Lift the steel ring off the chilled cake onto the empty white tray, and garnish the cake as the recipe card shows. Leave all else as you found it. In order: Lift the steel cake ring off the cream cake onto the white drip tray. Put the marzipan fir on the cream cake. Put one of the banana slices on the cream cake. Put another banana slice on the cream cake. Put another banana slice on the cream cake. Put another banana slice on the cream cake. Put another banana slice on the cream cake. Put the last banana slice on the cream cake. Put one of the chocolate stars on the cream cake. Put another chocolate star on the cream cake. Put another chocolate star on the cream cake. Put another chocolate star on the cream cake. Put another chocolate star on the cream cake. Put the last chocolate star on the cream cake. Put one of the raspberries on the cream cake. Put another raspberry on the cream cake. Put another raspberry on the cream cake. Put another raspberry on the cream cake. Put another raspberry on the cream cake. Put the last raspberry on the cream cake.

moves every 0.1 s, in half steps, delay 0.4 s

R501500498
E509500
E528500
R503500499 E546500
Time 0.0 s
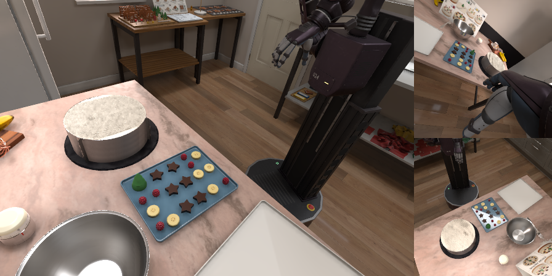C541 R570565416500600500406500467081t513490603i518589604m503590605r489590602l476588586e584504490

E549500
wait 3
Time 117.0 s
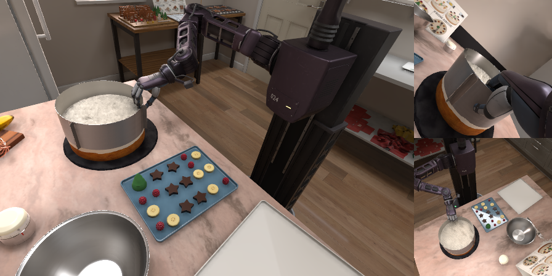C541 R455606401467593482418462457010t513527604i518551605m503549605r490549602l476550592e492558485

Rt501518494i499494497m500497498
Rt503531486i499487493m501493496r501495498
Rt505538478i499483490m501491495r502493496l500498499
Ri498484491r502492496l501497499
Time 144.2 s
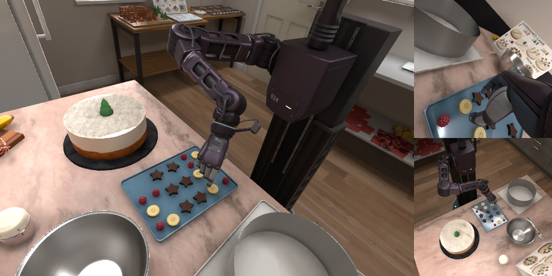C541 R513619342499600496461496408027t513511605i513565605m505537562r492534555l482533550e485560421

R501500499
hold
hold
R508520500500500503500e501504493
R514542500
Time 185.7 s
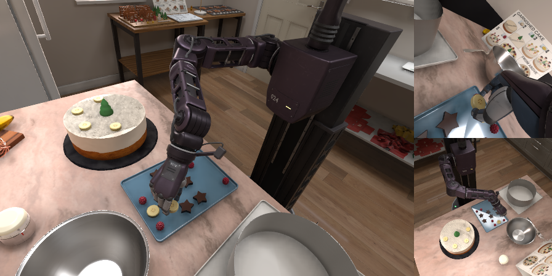C541 R487616321498600497455497411017t513518604i513558606m506536559r492534553l482534548e490563409

R455440598500522500500e491460589
R452444601503524500500
R451448605503526500500
R449460604500526500500
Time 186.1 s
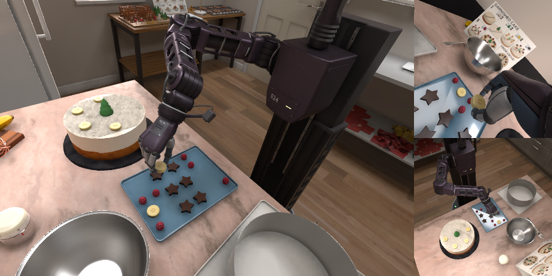C541 R478603340498600497442496419017t513518604i513558606m506536559r492534553l482534548e485555426

R449470607500526500500
R446482610501526499500e511498589
R446490610503528500500e514504586
R446494610501528501500e518508585
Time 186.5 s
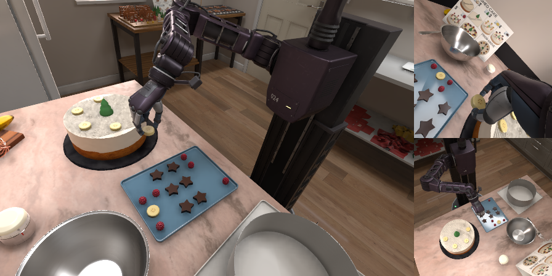C541 R467593360497600497429496430016t513518604i513558606m506536559r492534553l482534548e483548444

R451498605501528501500
R470500568
R488500527
R500498500
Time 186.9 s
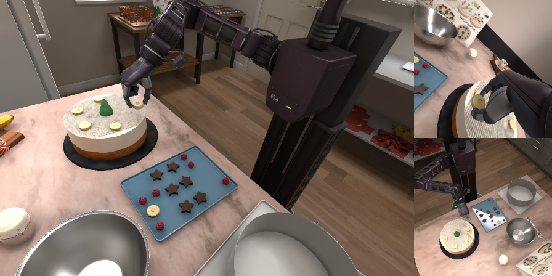C541 R456590382497600498417497444016t513518604i513558606m506536559r492534553l482534548e485548462

hold
R503498497500502500500
hold
hold
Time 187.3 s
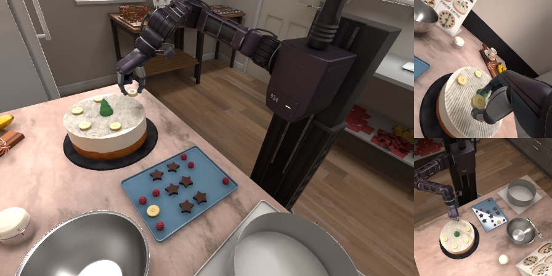C541 R450589394497600498412496452016t513518604i513558606m506536559r492534553l482534548e488550472

hold
R503528500
R503558500
R500574500
R500570500
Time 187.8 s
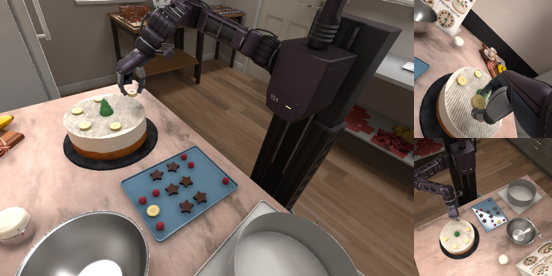C541 R450589394497600498412497453016t513518604i513558606m506536559r492534553l482534548e488550472

R503554500
R503532500t500502500i500498499
R503514500t500501500i500499500
Rt500499500i500501500
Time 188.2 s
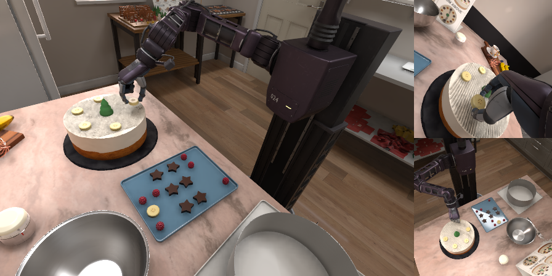C541 R450599394497600499412497453016t513518604i513558606m506536559r492534553l482534548e487554472

Rt500497500i500504500
Rt500495500i500505500
Ri500506500
Rt500498500m500500502r500500501l500500501
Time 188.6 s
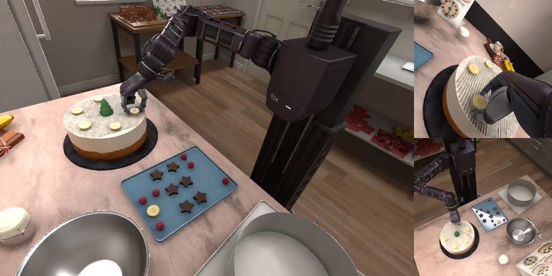C541 R450607394497600499412497453017t513518604i513558605m506536559r492534553l482534548e486558472

Ri500502500r500500502
Rm500500502l500499502
hold
Rm500500501
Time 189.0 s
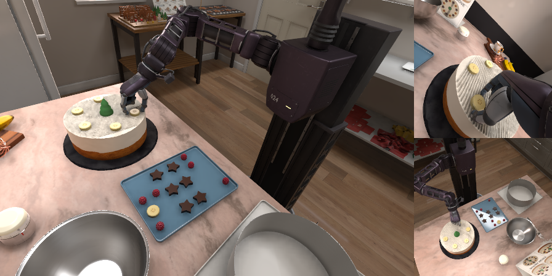C541 R450607394497600498412497453023t513514604i513564605m506536559r492534553l482534548e486558472

hold
Rr500500501
hold
hold
R503476497e503484500
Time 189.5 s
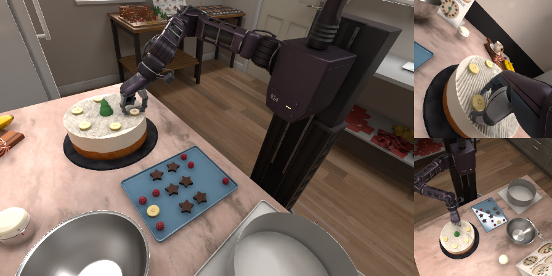C541 R450607394497600498412497453025t513513604i513566605m506536562r492534555l482533550e486558472

R504452496500498500500e504474499
R508426480500492500500e503468491
R516416460500482500500e500464477
R527438423500466500500e492470453
R538470392500452500500e485482430
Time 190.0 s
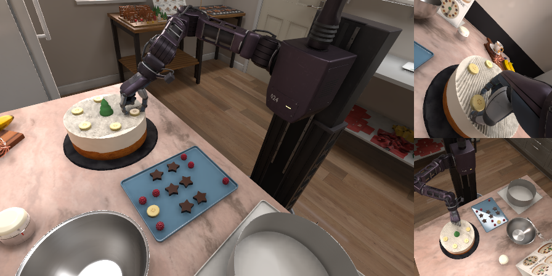C541 R450606394497600498412497453025t513513604i513566605m506536562r492534556l482533550e486557472

R543494372500444500500e483492414
R545500371500442500500
R546500369500442500500
R546500372499442501500
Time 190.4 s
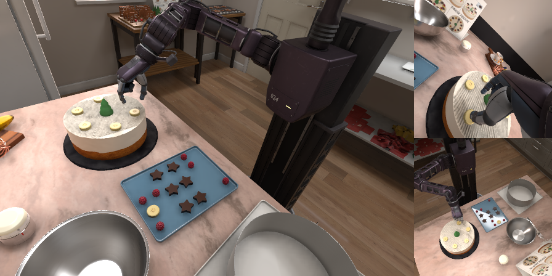C541 R453591386497600498418496443025t513513604i513566605m506536562r492534556l482533550e486550468

R546500372497442500500
R546502372497442500500
R545506371499442501500e522524374
R543520378499444501500t500499501
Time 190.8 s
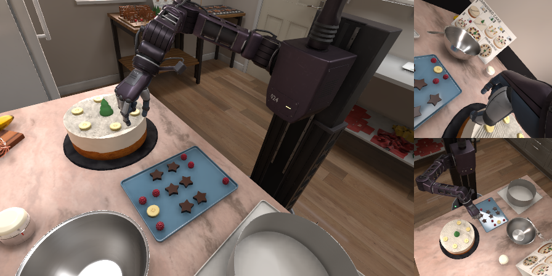C541 R461591361498600498446498416025t513513604i513566605m506536562r492534556l482533550e483550449

R533558412499456501500
R520600450500468500500t500499500i500501500
R508626480500480500500
R503624494499488501500
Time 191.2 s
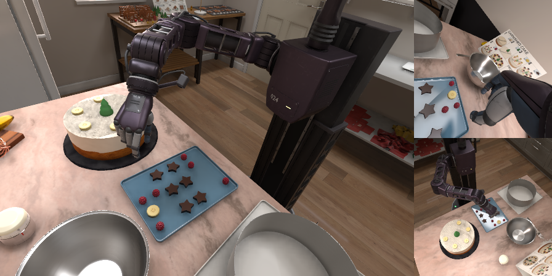C541 R470592335500600497484497401025t513513604i513566605m506536562r492534556l482533550e485554425

R503584500499494501500
R501534501
hold
hold
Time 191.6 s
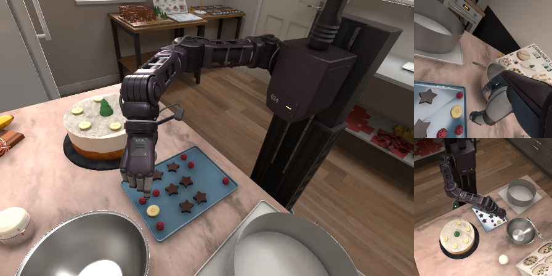C541 R475608322501600497508497400026t513512604i513566605m506536562r492534556l482533550e489567410

hold
R507520501e499500501
R513542501e500514506
R511550503
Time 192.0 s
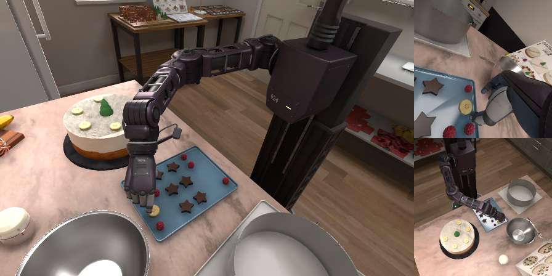C541 R475619322501600496511496401027t513512604i513566605m506536562r492534556l482533550e490574410

R507546501
R503532500
R503520500t500505500i500495500
hold
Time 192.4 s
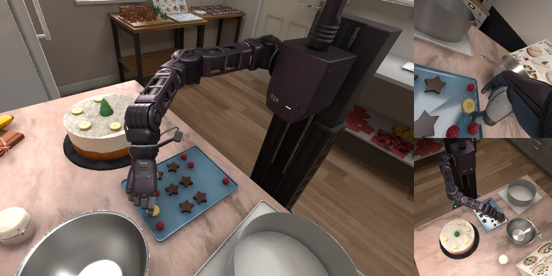C541 R476623323500600496511496401027t513512604i513566605m506536562r492534556l482533550e489575410

Rt500505500i500495500
Rt500504500i500495500
Rt500504500i500495500
Rt500501500i500497500
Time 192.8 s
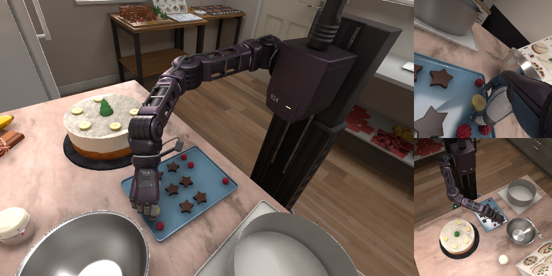C541 R476630323501600497511496401025t513513604i513565605m506536562r492534556l482533550e490579410

Rt500502499i500497499m500500499r500500499
Rm500500498r500500498l501500499
Rt500504499i500496499l501501498
Rt500504500m500500498r499500498
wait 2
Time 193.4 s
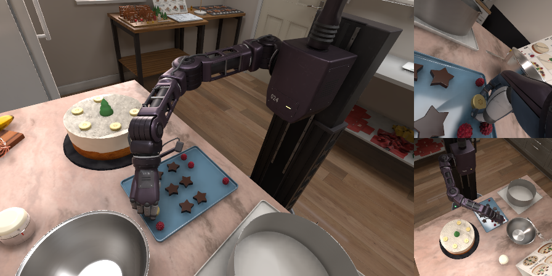C541 R476630323501600496511496401018t513518604i513559605m506536562r492534555l482533550e490579410

R503484500
R503464500500502500500
R503426500500504500500
R503392500501506501500
R504372499501506501500e499422504
